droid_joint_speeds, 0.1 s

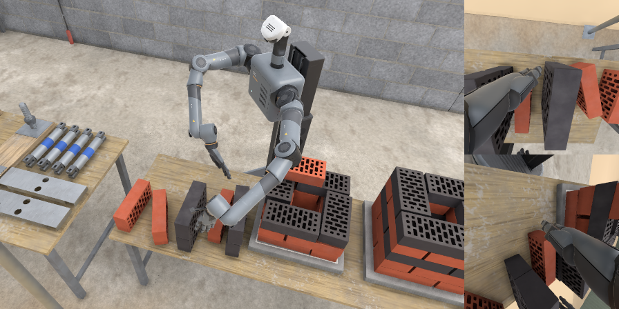R joints 94 19 -112 81 -57 24 57, 462 185 200, 60 42 -68, -80 29 -52, 28, tips 58 103 74, 33 143 96, 6 153 102, -22 144 97. L joints 53 76 -78 52 -45 72 -111, 590 416 260, 12 -89 -44, 2 -44 90, 28, tips 58 -103 74, 33 -143 96, 6 -153 102, -22 -142 100. Torso joints 636. Base. Camera 811 1201 1455, -29 -63 -72, -93 38 5

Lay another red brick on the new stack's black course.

[-0.22, -0.13, -0.05, -0.21, -0.02, -0.07, -0.12, 0.71, 0.000, 0.000, 0.000, 0.000, 0.000, 0.000, 0.000, 0.000, 0.000, 0.000, 0.000, 0.000, -0.13, -0.22, -0.01, -0.24, 0.04, -0.09, -0.15, 0.71, 0.000, 0.000, 0.000, 0.000, 0.000, 0.000, 0.000, 0.000, 0.000, 0.000, 0.000, 0.000, 0.000, 0.000, 0.000, 0.00]
